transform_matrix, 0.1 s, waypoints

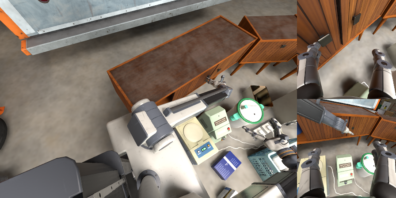R 627 -17 633, 27 90 -35, 95 -21 21, 126, tips 0 -75 146, 12 74 147, -12 74 147. L 763 399 440, 48 65 -59, 80 -60 0, 126, tips 0 75 146, 12 -72 148, -12 -74 147. Camera -13 58 1325, 19 42 -89, 91 -41 0
right matrix: -0.119 0.954 0.274 0.627 0.392 -0.208 0.896 -0.017 0.912 0.214 -0.350 0.633; gripper: 0.126; thumb: 0.000 -0.075 0.146; index: 0.012 0.074 0.147; middle: -0.012 0.074 0.147
left matrix: 0.357 0.799 0.485 0.763 0.467 -0.602 0.648 0.399 0.809 -0.005 -0.588 0.440; gripper: 0.126; thumb: 0.000 0.075 0.146; index: 0.012 -0.072 0.148; middle: -0.012 -0.074 0.147

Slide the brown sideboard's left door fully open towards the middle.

right matrix: -0.120 0.954 0.274 0.628 0.392 -0.208 0.896 -0.016 0.912 0.215 -0.349 0.634
left matrix: 0.367 0.777 0.511 0.777 0.457 -0.629 0.629 0.400 0.810 0.003 -0.586 0.440; gripper: 0.119; thumb: 0.000 0.075 0.145; index: 0.012 -0.059 0.152
